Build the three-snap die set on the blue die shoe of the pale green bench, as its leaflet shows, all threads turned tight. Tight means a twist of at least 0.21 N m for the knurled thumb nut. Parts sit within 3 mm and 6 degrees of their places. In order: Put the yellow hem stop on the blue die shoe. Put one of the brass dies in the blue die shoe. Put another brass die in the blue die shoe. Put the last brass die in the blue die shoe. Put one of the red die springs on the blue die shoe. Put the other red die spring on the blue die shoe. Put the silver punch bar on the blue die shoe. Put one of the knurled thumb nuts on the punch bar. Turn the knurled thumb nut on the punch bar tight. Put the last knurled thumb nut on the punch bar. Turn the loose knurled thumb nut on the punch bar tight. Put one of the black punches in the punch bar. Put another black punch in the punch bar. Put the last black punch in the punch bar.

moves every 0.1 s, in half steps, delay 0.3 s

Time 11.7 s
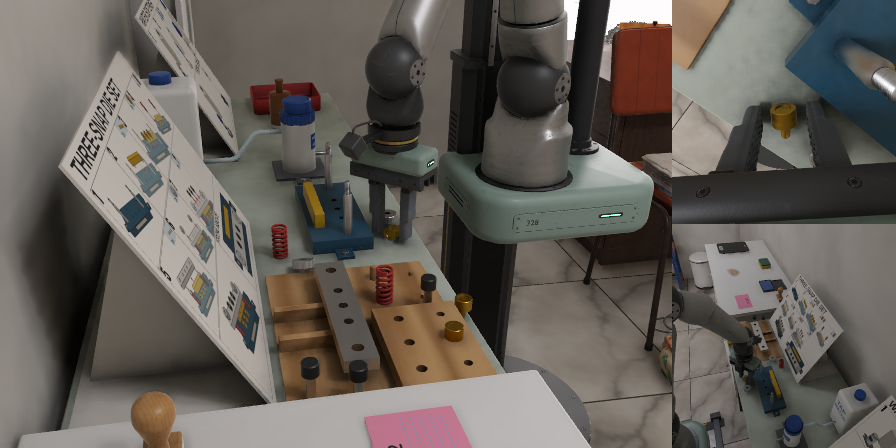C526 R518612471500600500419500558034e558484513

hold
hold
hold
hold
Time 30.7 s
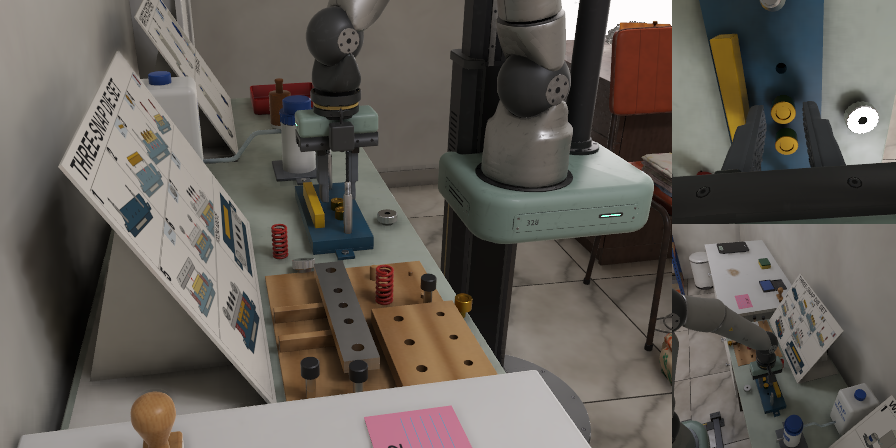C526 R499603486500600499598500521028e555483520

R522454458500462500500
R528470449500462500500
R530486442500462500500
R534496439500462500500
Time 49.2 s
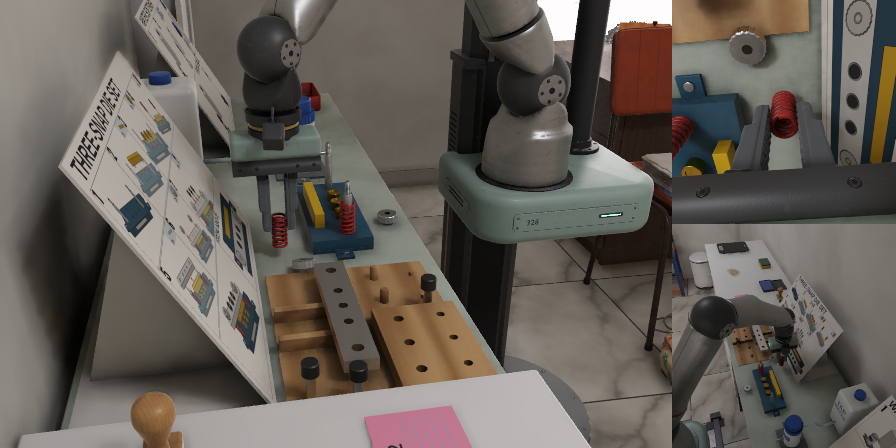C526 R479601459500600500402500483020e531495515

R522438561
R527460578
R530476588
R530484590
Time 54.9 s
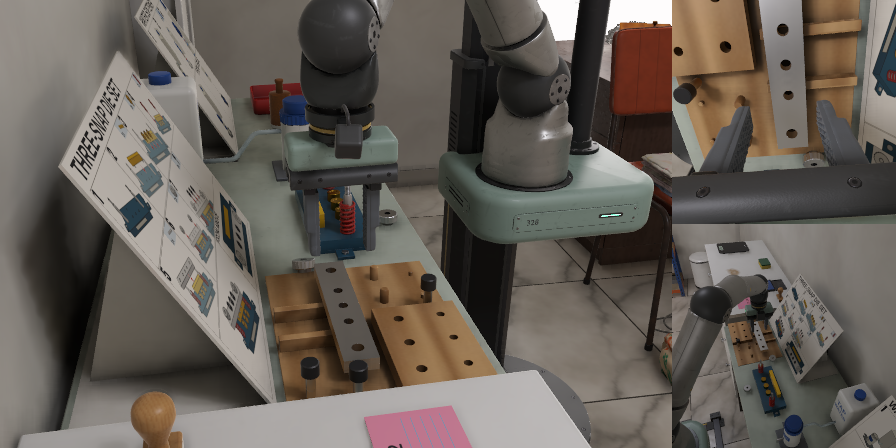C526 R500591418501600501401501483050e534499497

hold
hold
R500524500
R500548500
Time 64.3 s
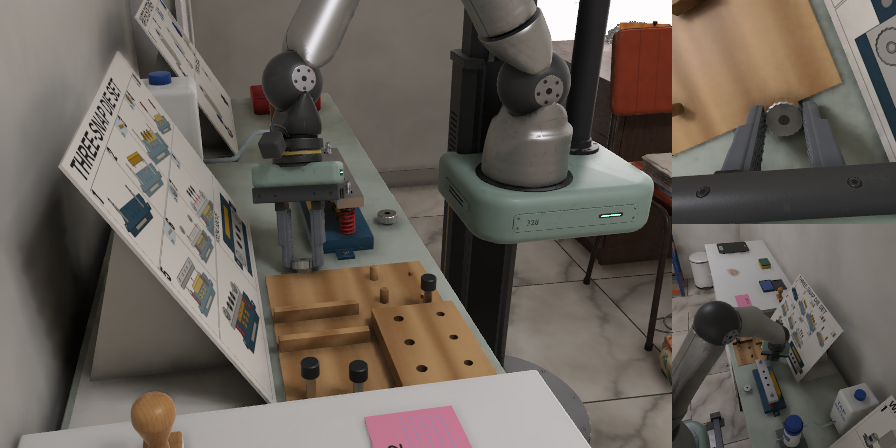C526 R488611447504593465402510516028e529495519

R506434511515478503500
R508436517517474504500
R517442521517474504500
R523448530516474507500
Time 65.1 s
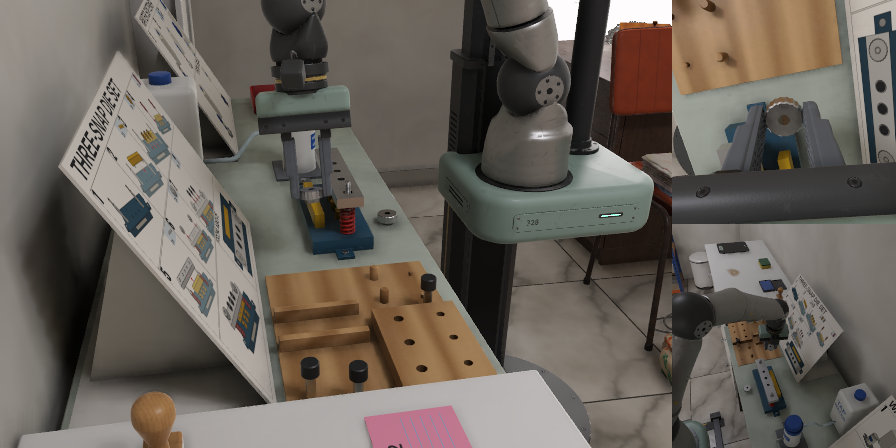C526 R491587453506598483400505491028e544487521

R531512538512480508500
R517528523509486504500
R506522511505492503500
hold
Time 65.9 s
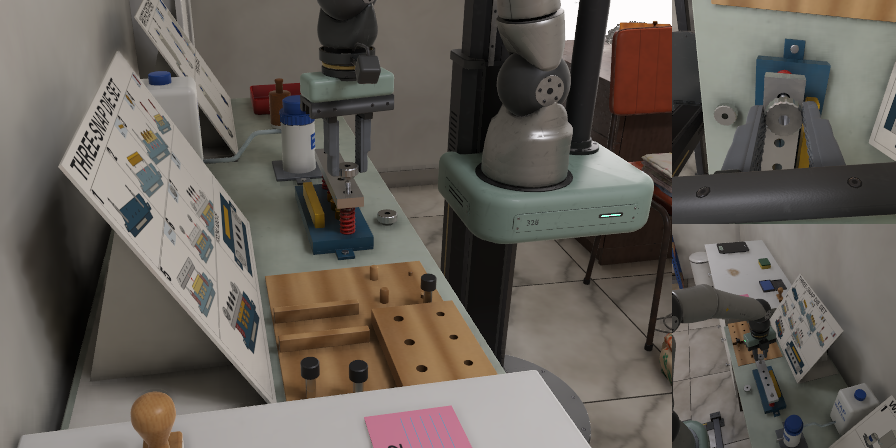C526 R502586467500600499406499466028e557482524

R500510500498500498500
R500514500
R500516500
R502516498
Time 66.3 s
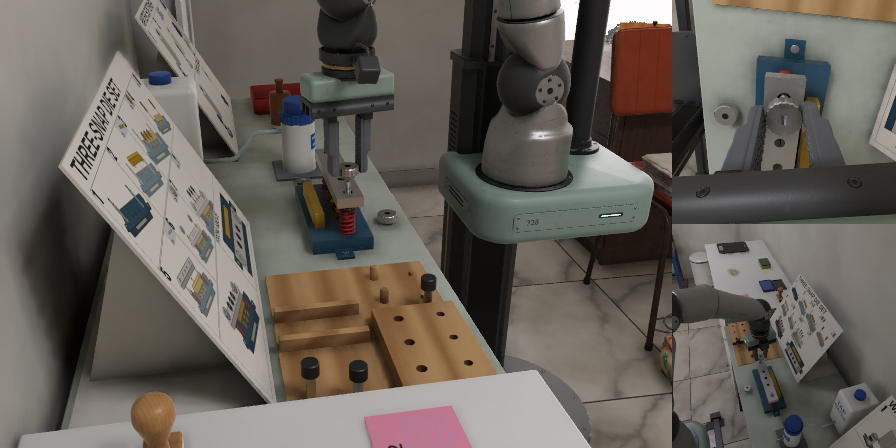C526 R502587467500600499406500466028e556482523

R500514500
R500508500
hold
hold
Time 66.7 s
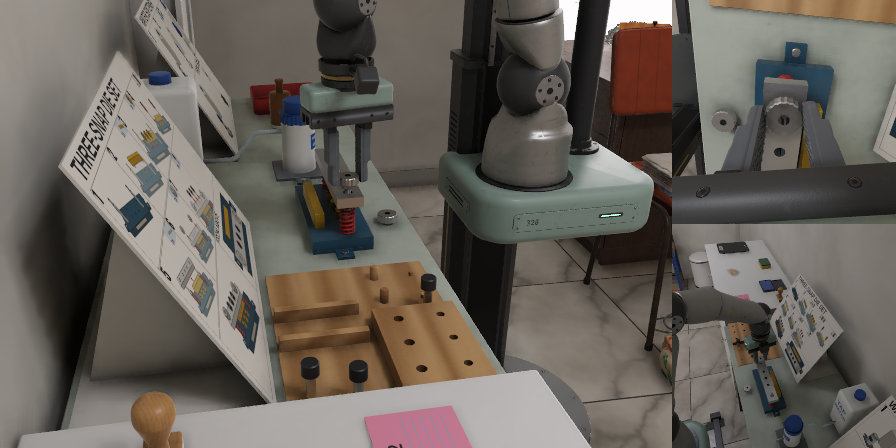C526 R502590467501600498406500466028e555483523

R500504500500546500500
R500504500502592498500
R500506500502610498500
R500506500502612498500
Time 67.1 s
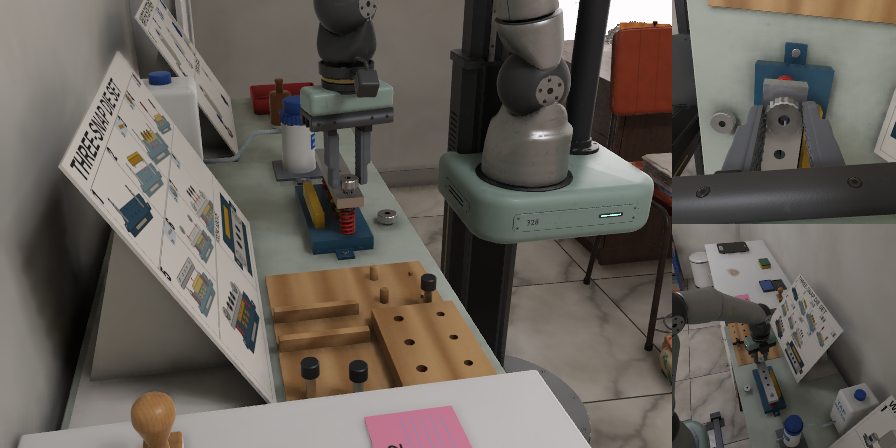C526 R502590467500600498405500470028e555483523

R500504500500610498500e499500496
R500504500500610498500
R500504500500612498500
R502504500499612496500
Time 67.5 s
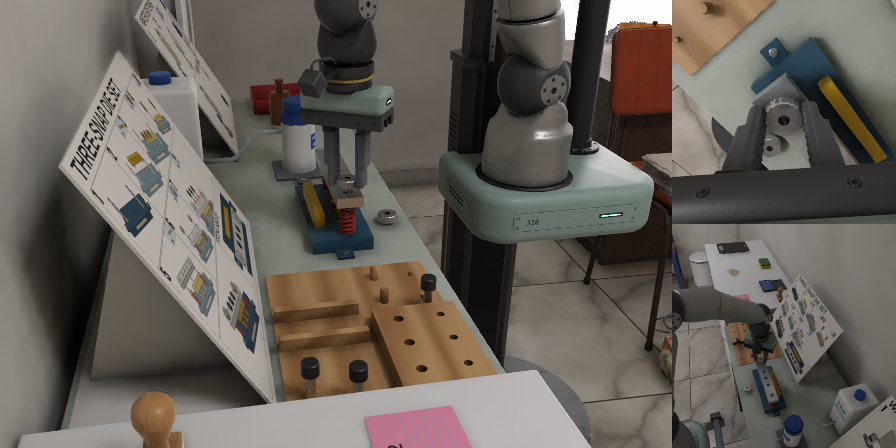C526 R502590467500600499413501549028e556483521

R502504500499612496500
R502504500500612498500
R502504500500610498500
R502504500500610498500
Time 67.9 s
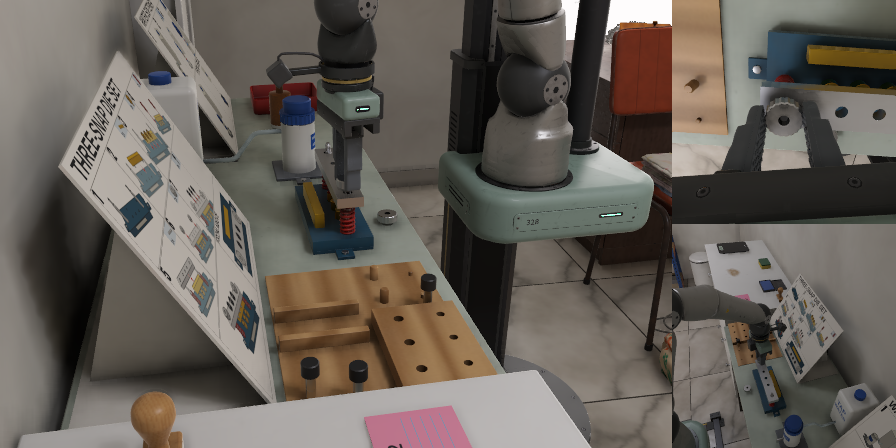C526 R502590467500600499488501599028e557483520

R502504500500612498500
R502504500500612498500e498502498
R502506500499612496500
R500504500499612496500
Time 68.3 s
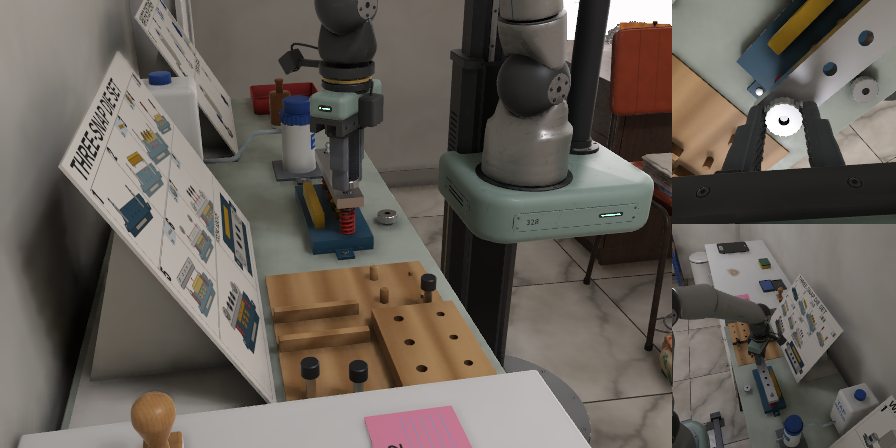C526 R502590467500600499557501582028e558482519

R502504500502610498500
R500504500502610498500
R500504500500612498500
R500504500500604498500
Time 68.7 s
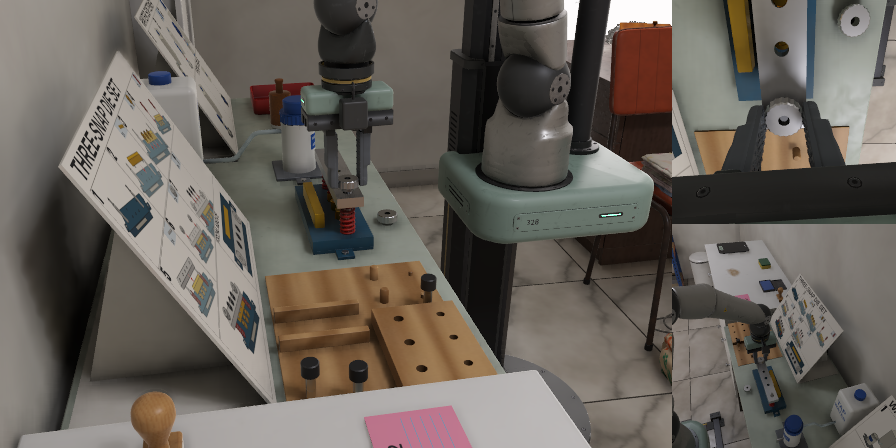C526 R502590467500600498599500512028e559482518

R500504500500564498500
R500504500500524498500
hold
hold
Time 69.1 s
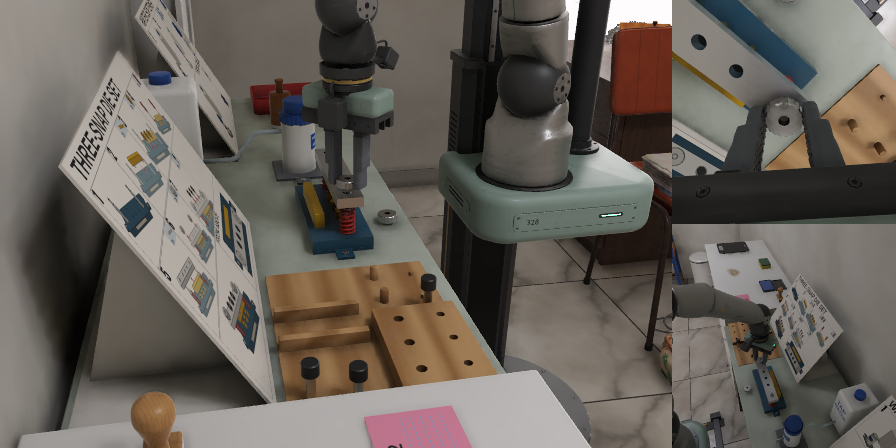C526 R502591467500600499580499440028e560482517

R500502500500500498510
R500500500500492498509
R500500500500454500500
R500500500500412500500
R500500500500394500500
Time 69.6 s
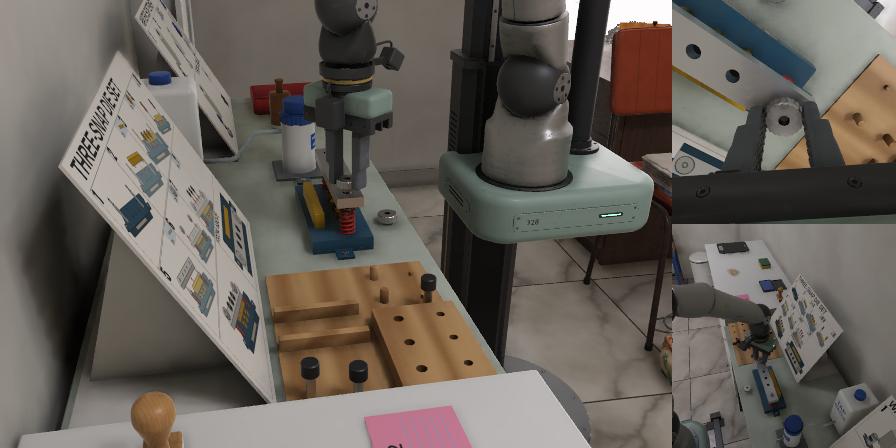C526 R502591467500600499577499436028e560482516

R500498498498392502500e492500510
R500498498498390502500
R500500500500390500500
R502502500500390500500
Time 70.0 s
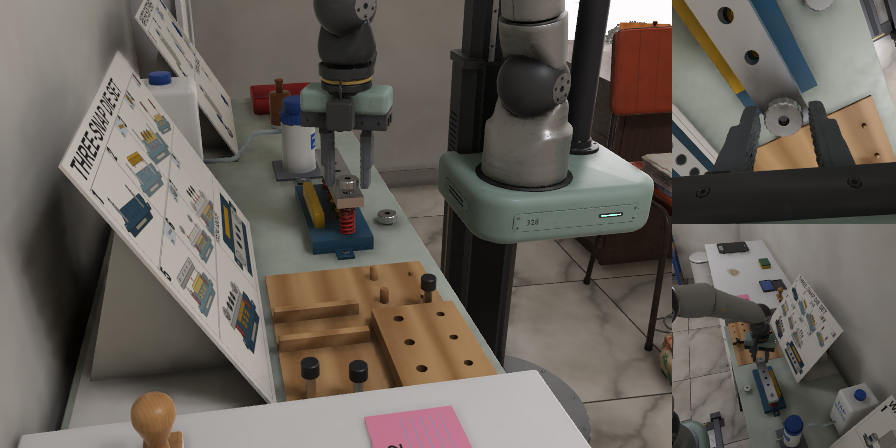C526 R502591467501600499599499486037e560483517

R500500500498390502500
R500498500498390502500
R500500500500390500500
R500502500500390500500
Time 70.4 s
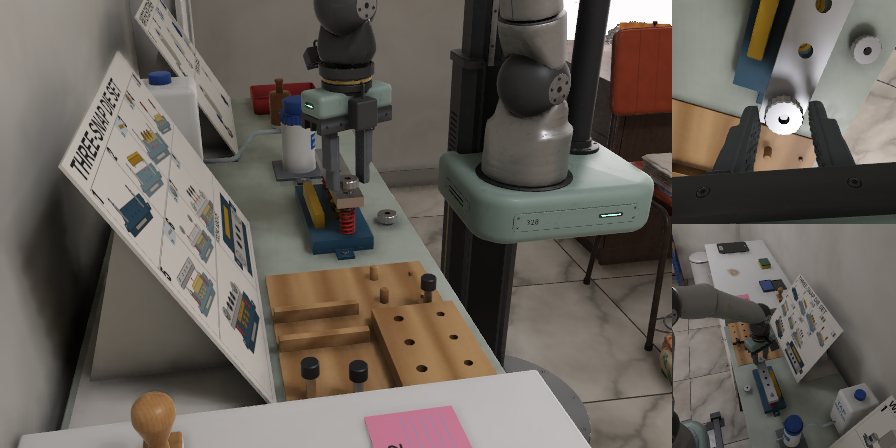C526 R502591466501600499570501572037e558482519

R500500500500390502500
R500500500500390502500e492502510
R500500500498390502500
R498500502498392500500
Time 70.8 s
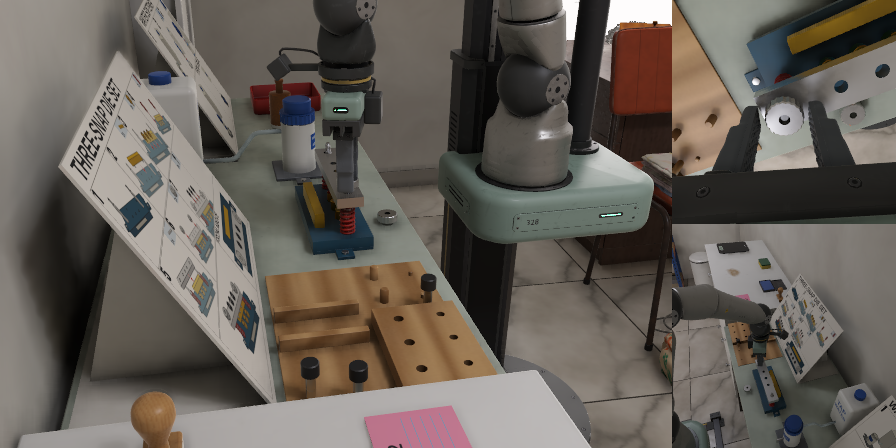C526 R502590466501600499503501600037e557483519

R500500500500390502500
R500500498500390502500
R500500500500390502500
R500500500500390502500
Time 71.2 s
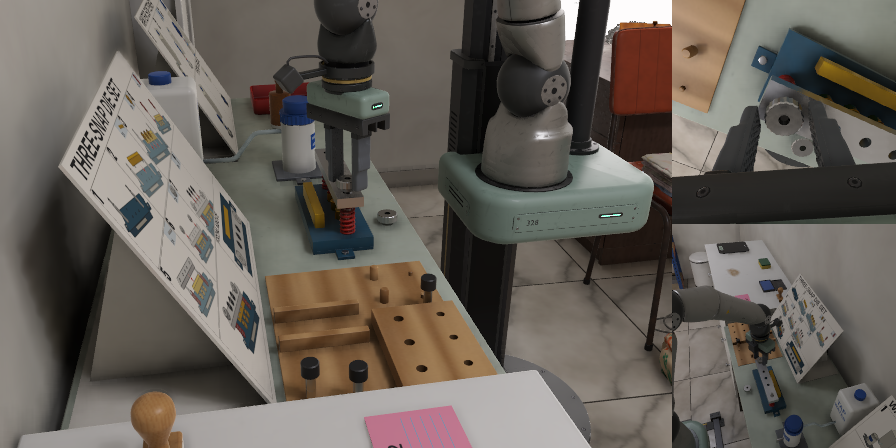C526 R502590467501600498428502570037e556483521

R500500500500390500500e490500510
R500500500498392500500
R498500500498390502500
R502500500500390502500
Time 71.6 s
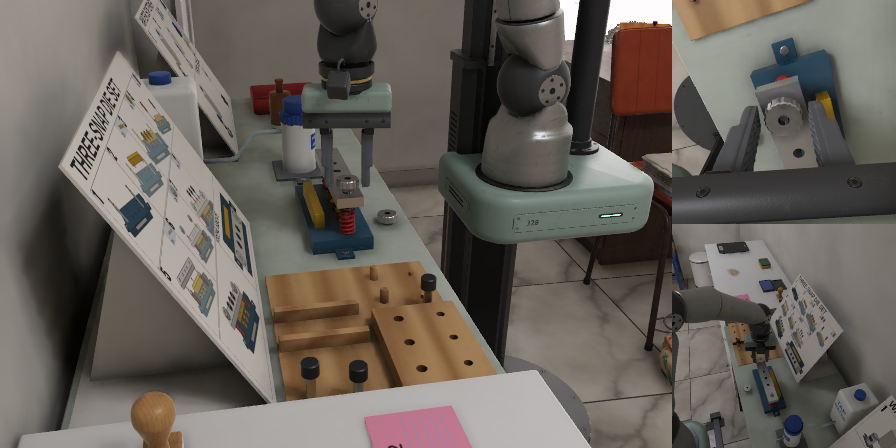C526 R502590467500600499400500493037e555483522

R500500500500392502500
R500500500498392502500e488502513
R500500500498398502500
R500500500500436500500
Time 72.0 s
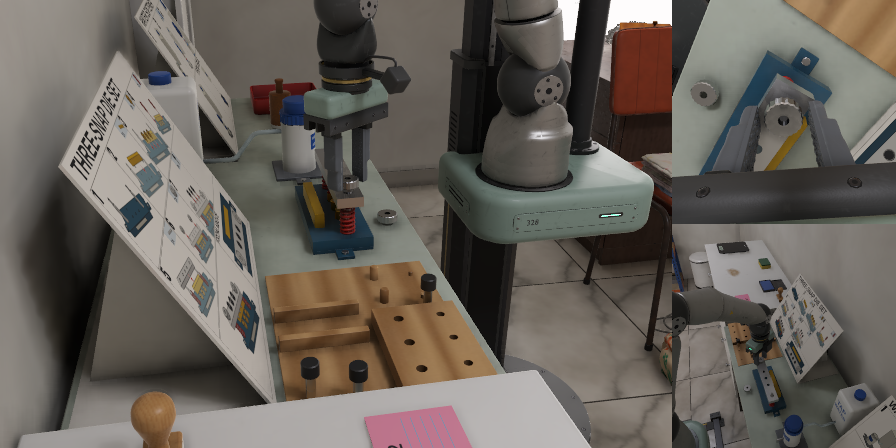C526 R502590466501600499439499421037e553483524

hold
R500500500500496500500
R500500502500500500463
hold
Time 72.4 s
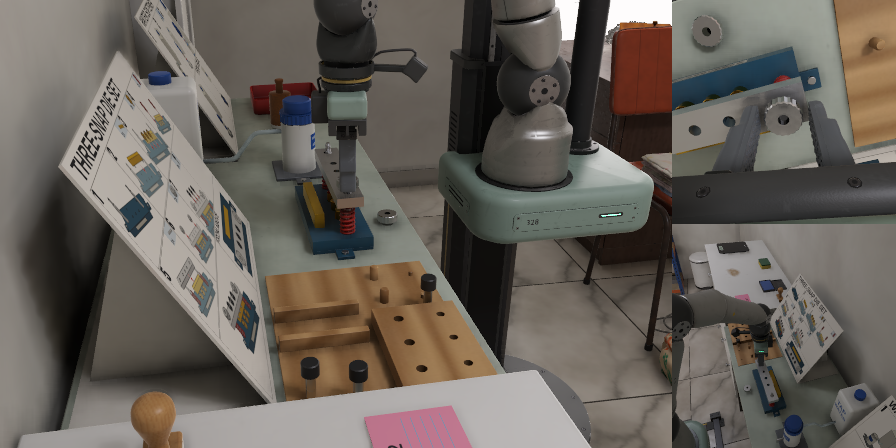C526 R502590466501600499504499400037e551483526

hold
hold
R500500500500508500500
R500502500500546500500
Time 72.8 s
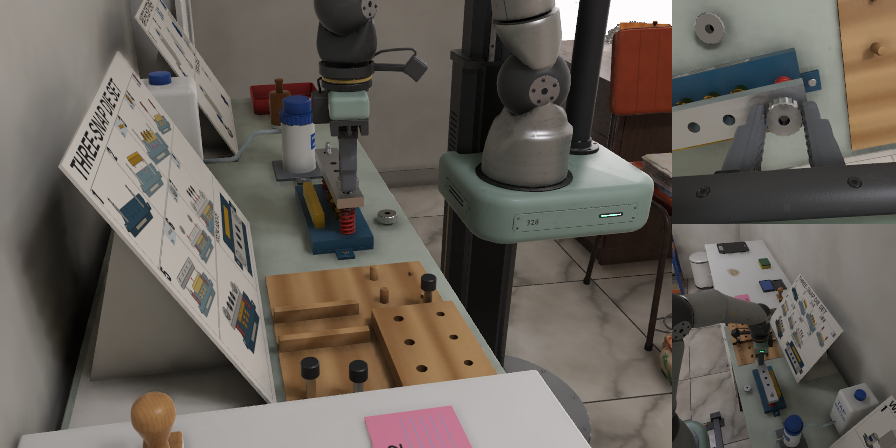C526 R502590467501600499504499400028e552483526

R500502500500588498500
R500502500500606498500
R500502500502610498500
R500502500502610498500
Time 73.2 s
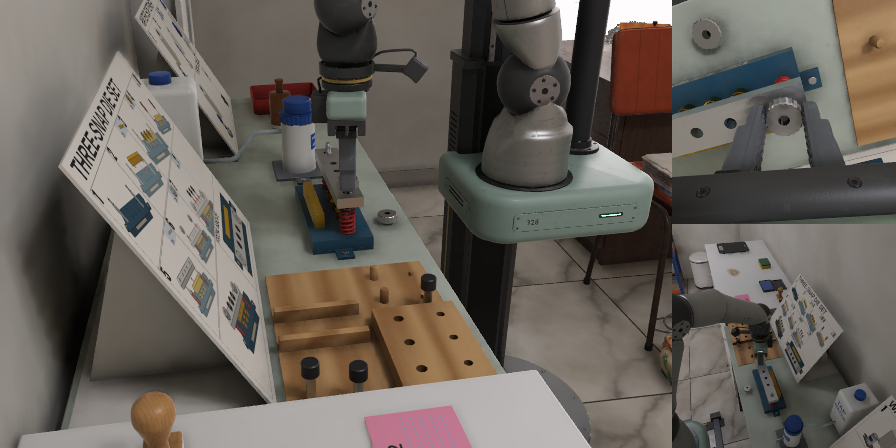C526 R502590467500600499489499401028e552483525

R500502500502610498500
R500502500502610498500
R500502500500610498500
R500502500500610498500e500500498
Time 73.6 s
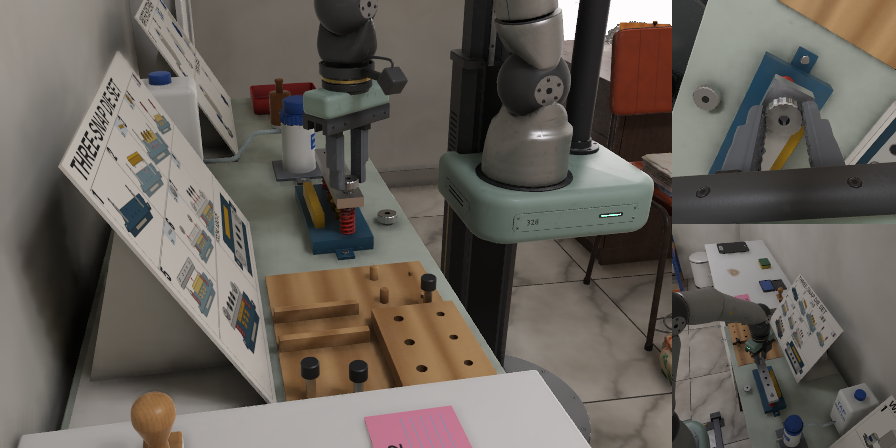C526 R502590466500600498420499440028e554483523

R500502500501610496500
R500502500499610496500
R500502500500610498500
R502502500500612498500
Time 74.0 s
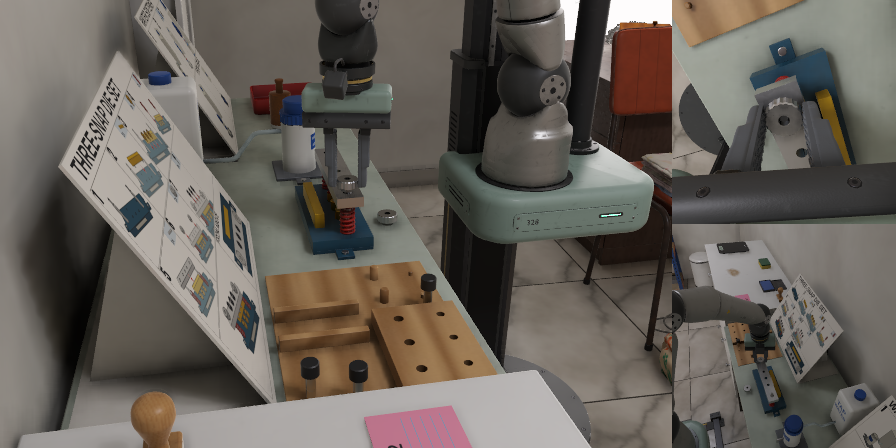C526 R502590466500600499402500519028e556483522

R502502500499610496500
R502502500499610496500
R502502500500610498500
R502502500500610498500
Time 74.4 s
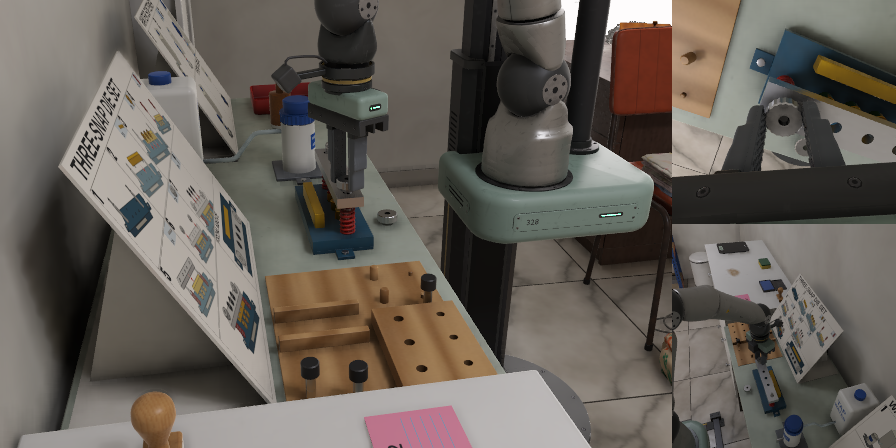C526 R502590467500600499459501591028e557483520

R502502500500610498500
R502502500500610498500e500502500
R502502500500610498500
R502502500499610496500
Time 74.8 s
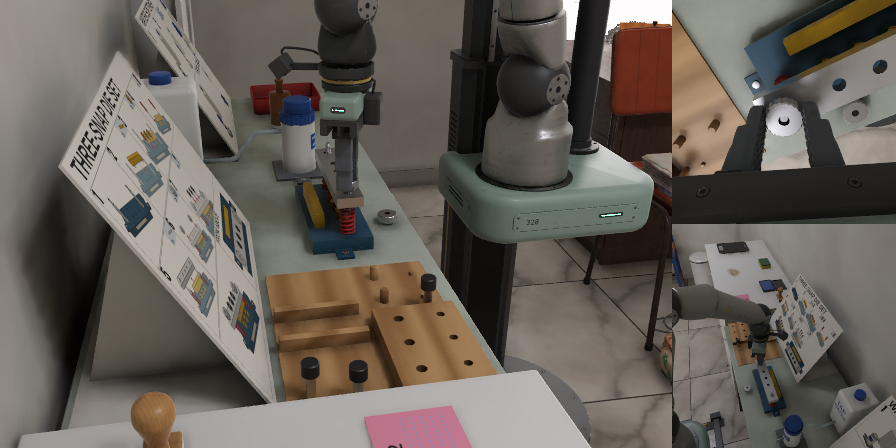C526 R502591467500600499530501595028e558482519

R502502498500610498500
R502502498500610498500
R502502498500610498500
R500502498500610498500
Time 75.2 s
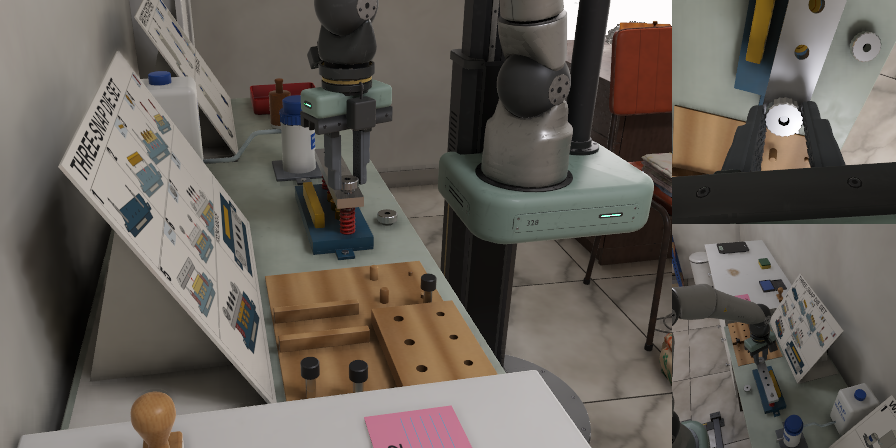C526 R502591467500600499591500541028e559483518

R500502498499602496500
R500500498500562498500
R500500498500522498500
hold
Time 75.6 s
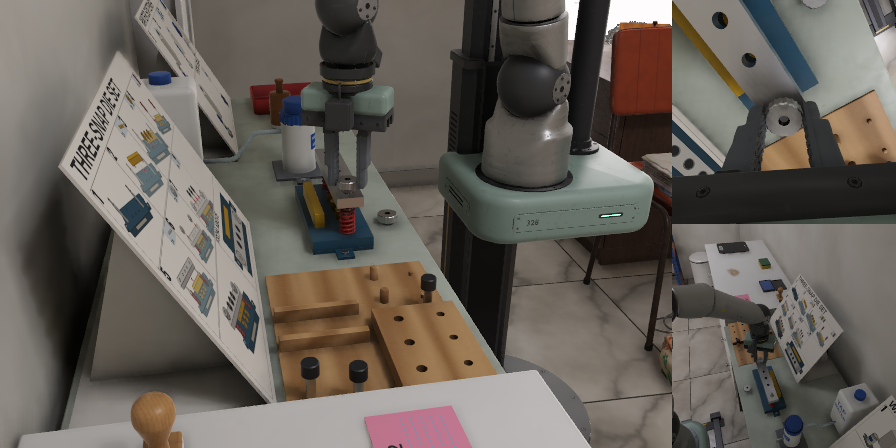C526 R502591467500600499592500460028e560483517

hold
R500500498500500500510
R500500498500500500509
hold
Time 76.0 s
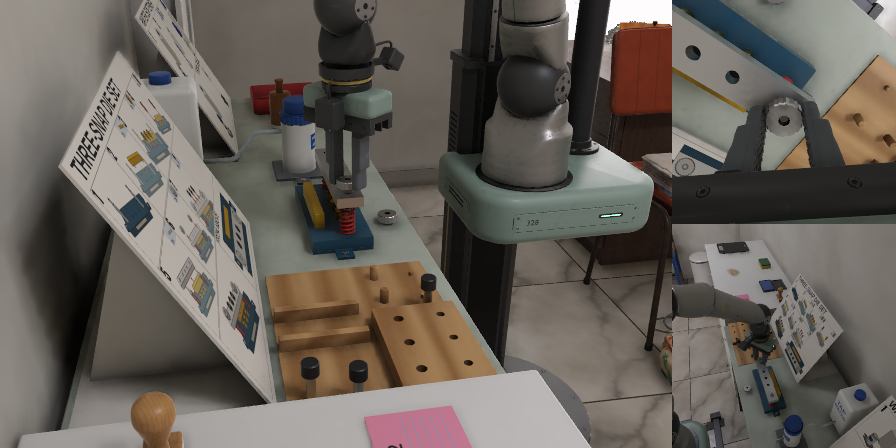C526 R502591467501600499577499436028e560483516

hold
R500500500498474500500
R500500500498430500500
R500500500500400502500e492500510
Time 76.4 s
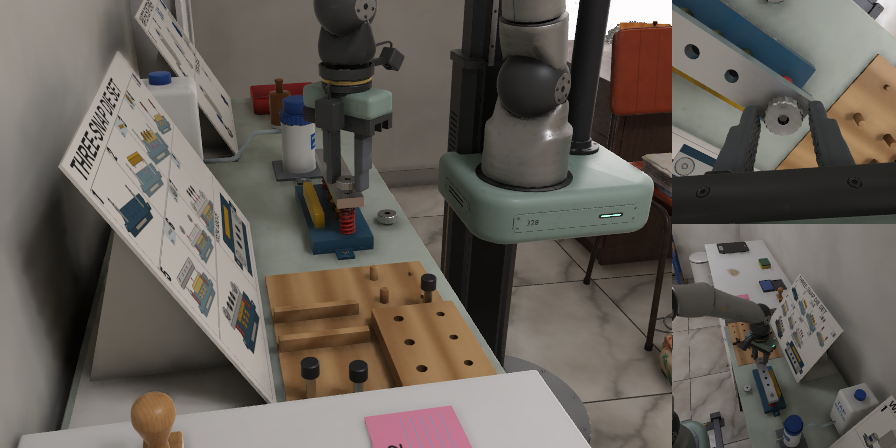C526 R502591466501600499577499436037e560483516

R500500500500392502500
R500500502500390500500
R500500500500390500500
R500500500498390502500
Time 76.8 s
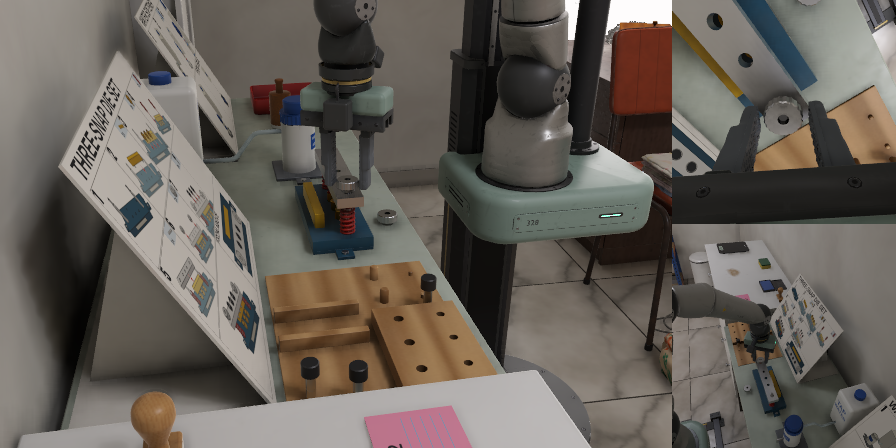C526 R502591466500600499597499476037e559483517

R500500500498390502500
R500500500500390502500
R500502500500390500500
R500500500500390500500
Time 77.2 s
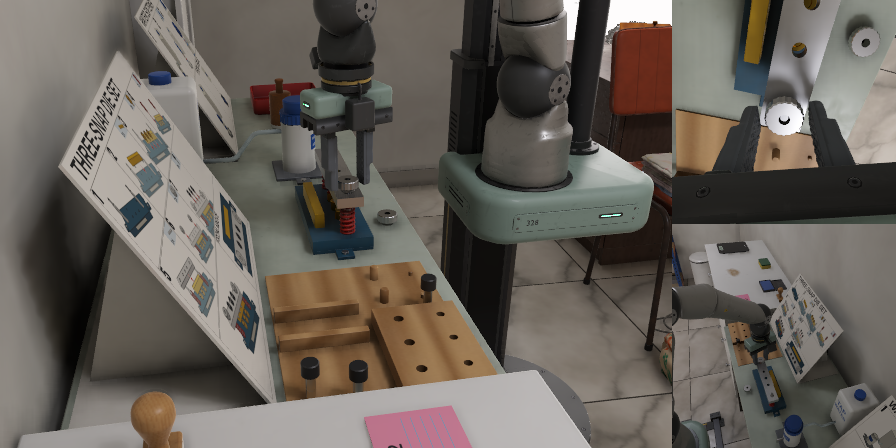C526 R502591466500600499583500556037e559483518

R500500500500390502500e492500510
R500500500498390502500
R498500502498392500500
R500500500500390500500
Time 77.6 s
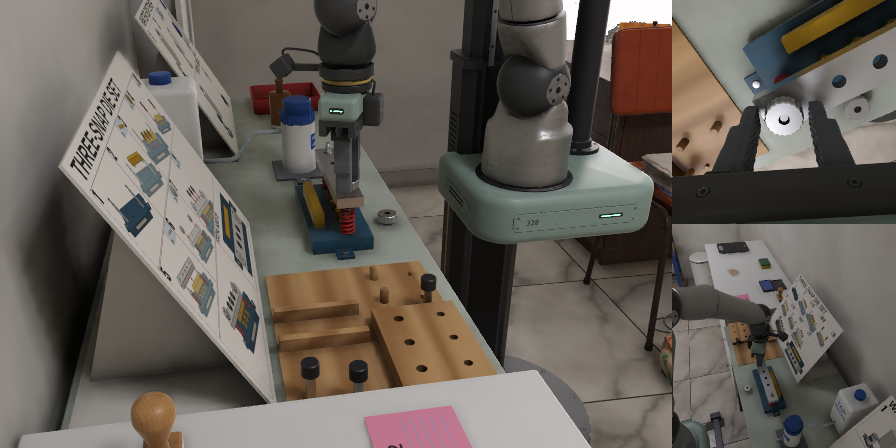C526 R502591466500600499503501600037e557483520

R500500500500390502500
R500500500500390502500
R500500500500390502500
R500500500498390502500
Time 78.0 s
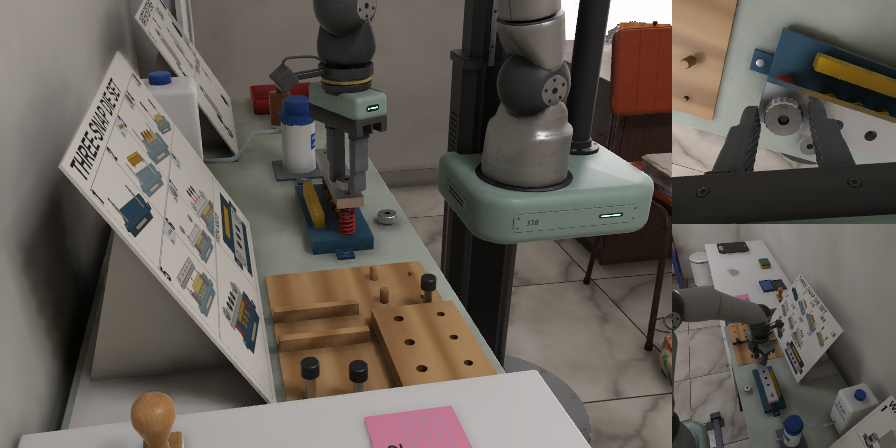C526 R502591467501600498436502577037e556483521

R502500500498390502500e490500510
R500500500500390502500
R498500500500390500500
R500500500500390500500
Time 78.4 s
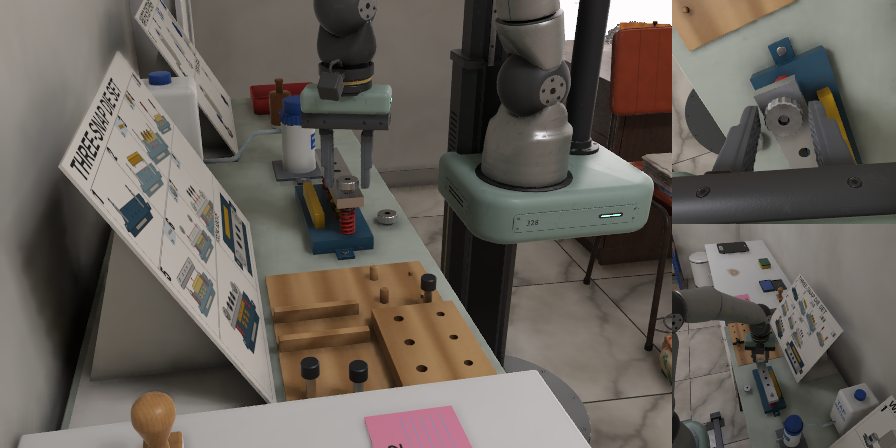C526 R502591467500600498400500504037e556483522

R500500500498390502500
R500500500498392502500
R500500500500392502500
R500500500500416502500e488504511
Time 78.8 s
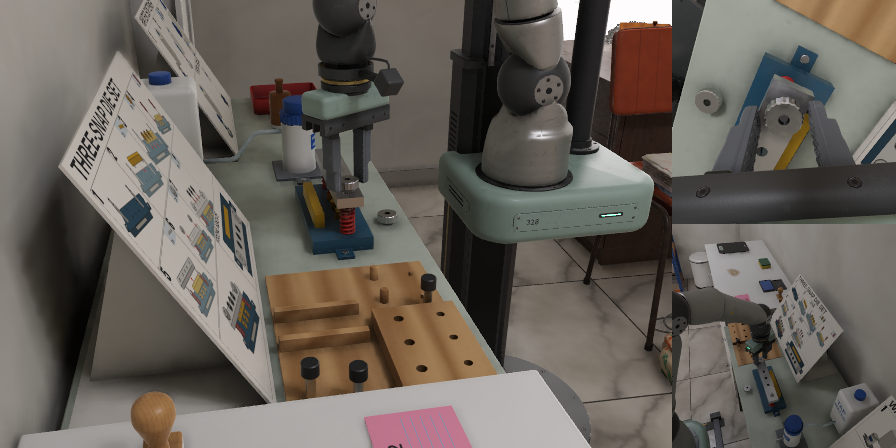C526 R502591467501600499431500428037e553483524

R500500500498460500500
R500500500
R502500498500498500500
R500500500500500500463
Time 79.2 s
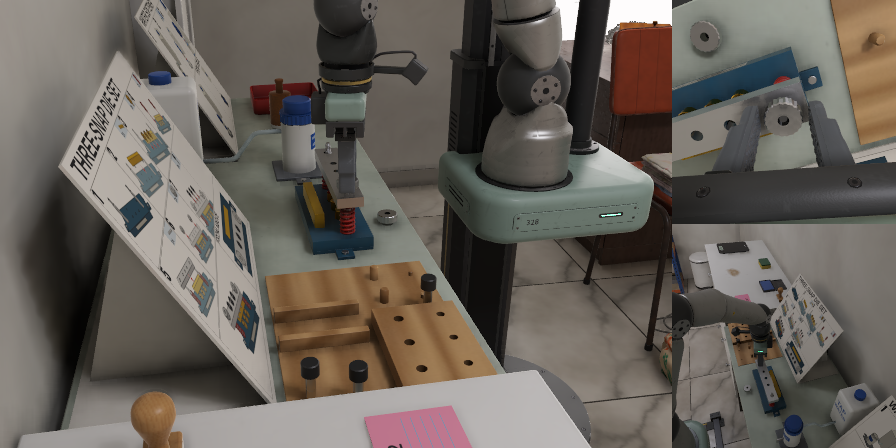C526 R502591466500600499499499400037e552483525

hold
hold
hold
R500500500500526500500
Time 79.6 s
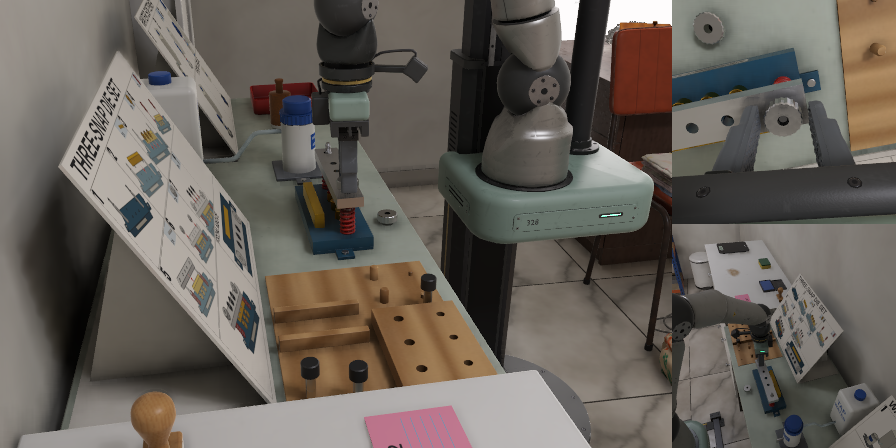C526 R502591466501600498504498400032e551484526

R500500500500570500500
R500500500502598498500
R500500500502608498500
R500500500502610498500
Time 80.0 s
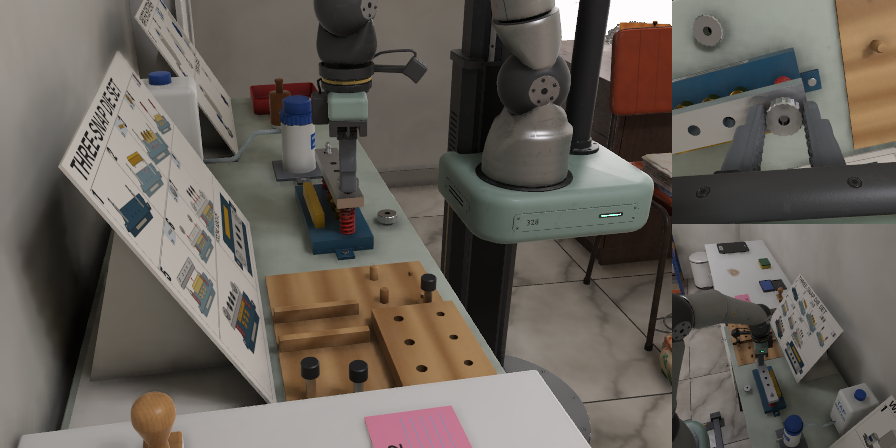C526 R502591467500600498496498400029e552483526

R500500500502610498500
R500500500502610498500
R500500500502610498500
R500500500502610498500
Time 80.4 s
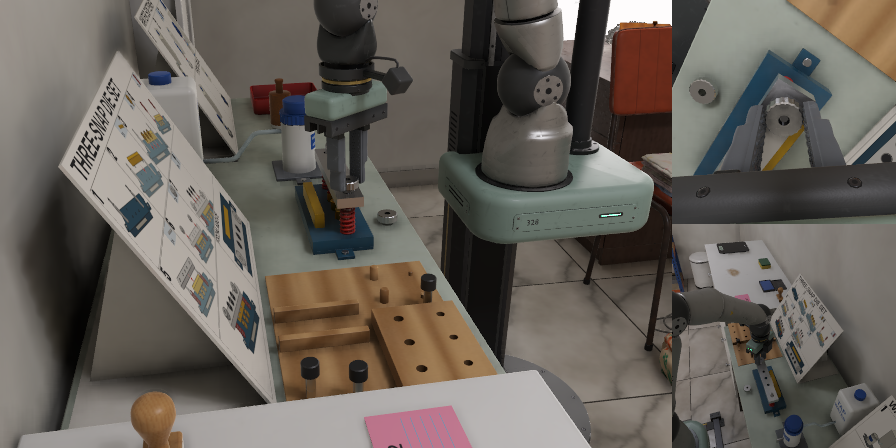C526 R502591467500600498426499433029e554483523

R500500500502610498500
R500500500500610498500e500500498
R500500500500610498500
R500500500499610496500
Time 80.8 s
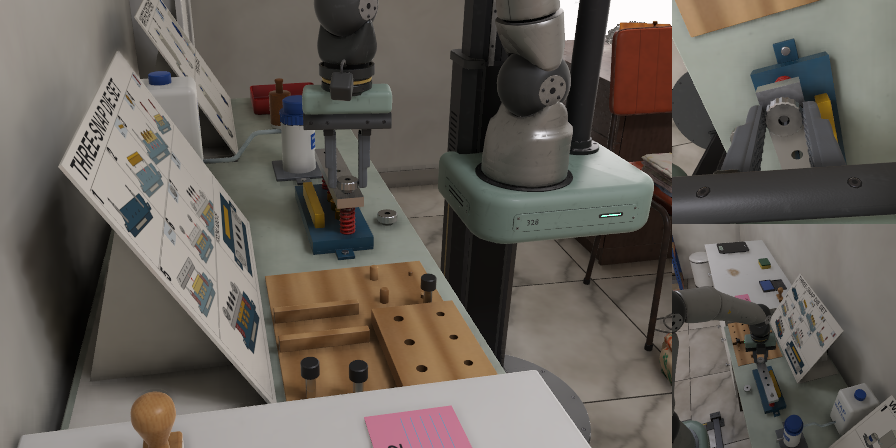C526 R502591467500600499402500520029e556483521

R502500500499610496500
R502500500500610498500
R502500500500610498500
R502500500500610498500
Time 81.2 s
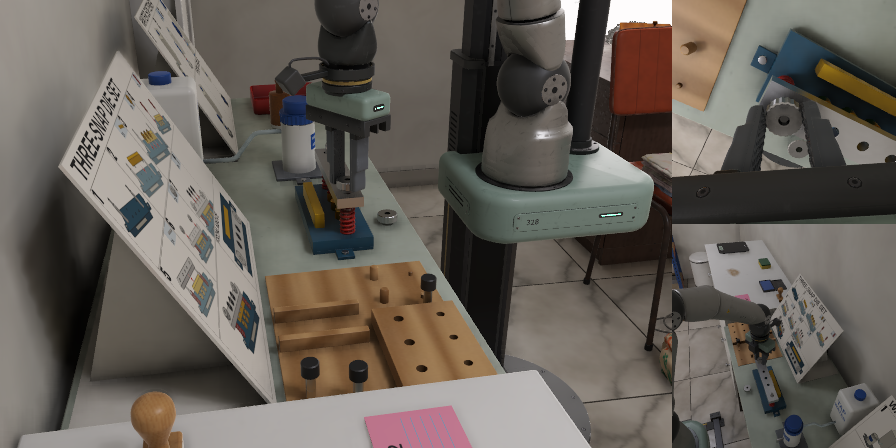C526 R502591467500600499441501580029e556483520

R502500500500610498500
R502500500500610498500
R502500500500610498500
R502500500500610498500e500502500
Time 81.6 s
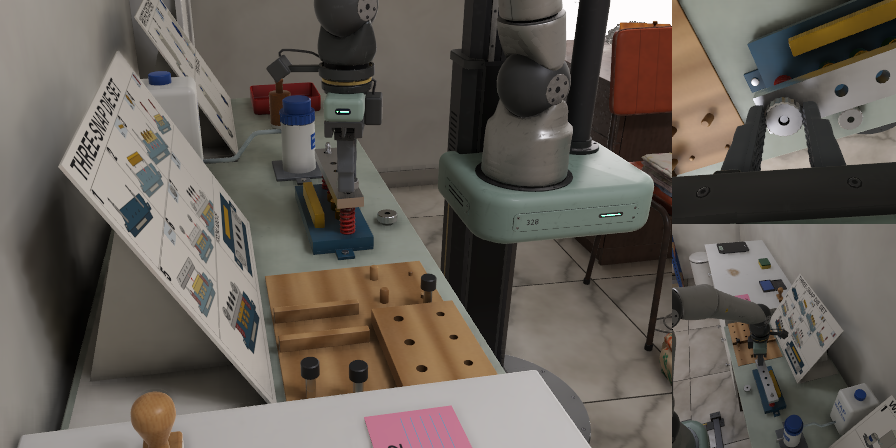C526 R502591467500600499520501598029e558483519

R502502500500610498500
R502502500500608498500
R502502498500608498500
R500502498500610498500
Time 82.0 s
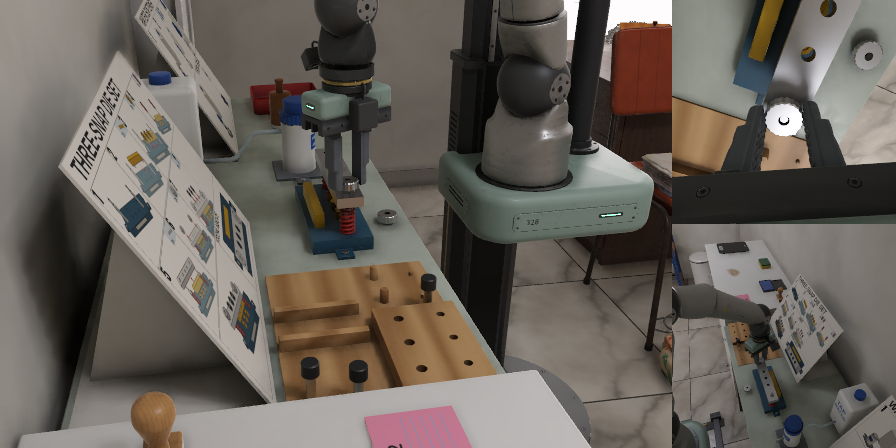C526 R502591467500600499586500551029e559483518

R500502498499610496500
R500500498499586496500
R500500498500542498500
hold
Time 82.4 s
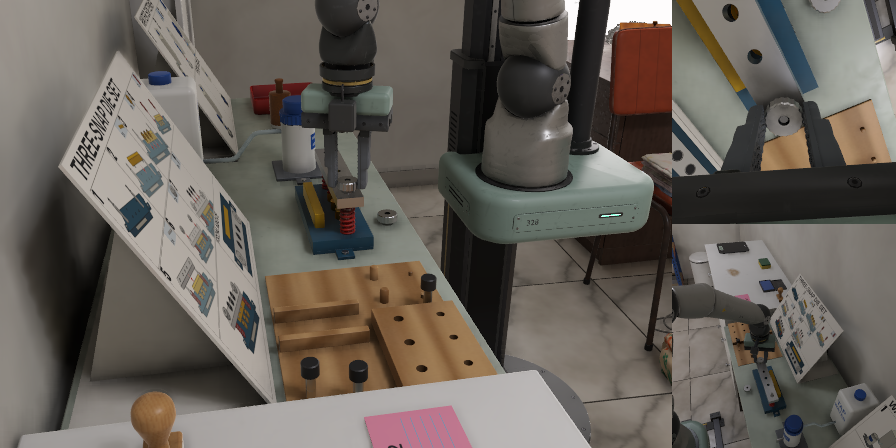C526 R502591467500600499596500471029e560483517

hold
R500500498500498500510
R500500498500498500508
R500500500500492500500
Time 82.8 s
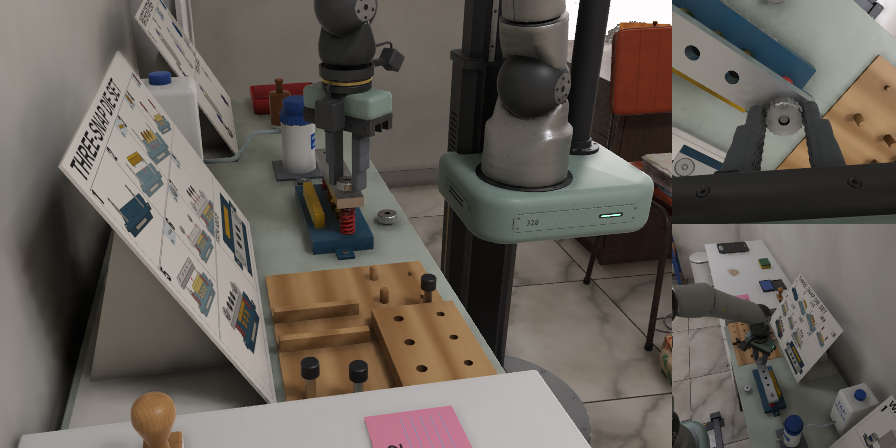C526 R502591467500600499577499436029e560483516

R500500502500454500500
R500500500498412500500
R500500500498394500500
R500500500500390502500e490500510
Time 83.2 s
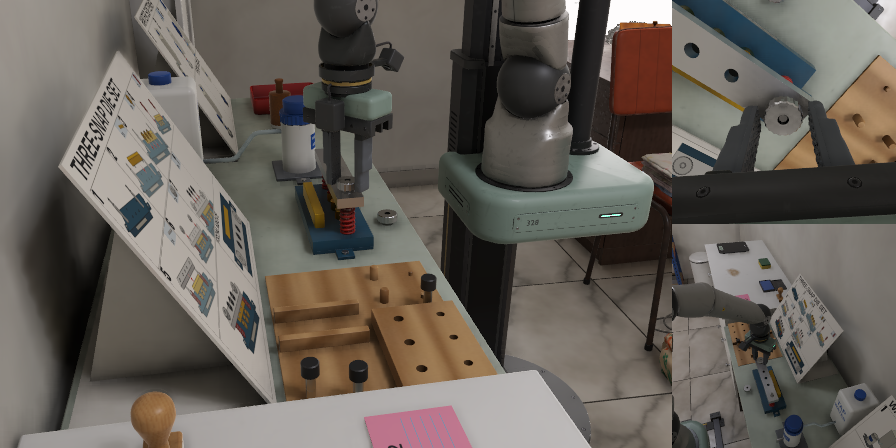C526 R502591466500600499578499438037e560483516

R500500500500390502500
R498500502498390500500
R500500500498390500500
R500500500500390502500
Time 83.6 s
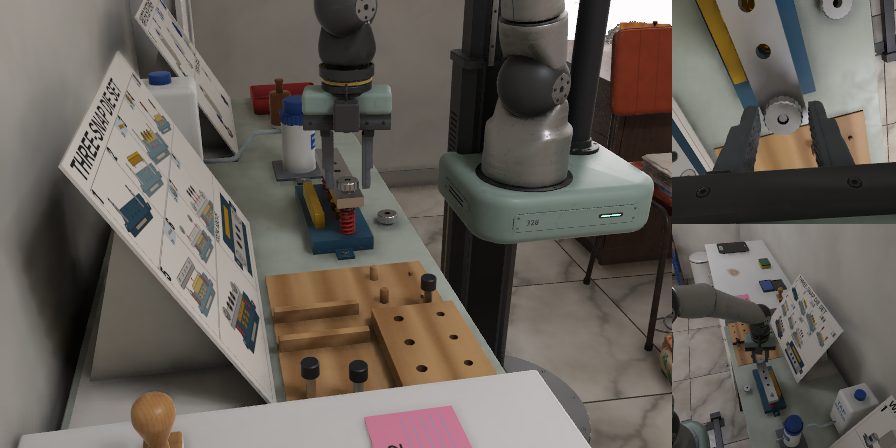C526 R503591466500600499600500507037e559483517

R502500500500390502500
R500500500500390502500
R500500500500390502500
R500500500500390500500
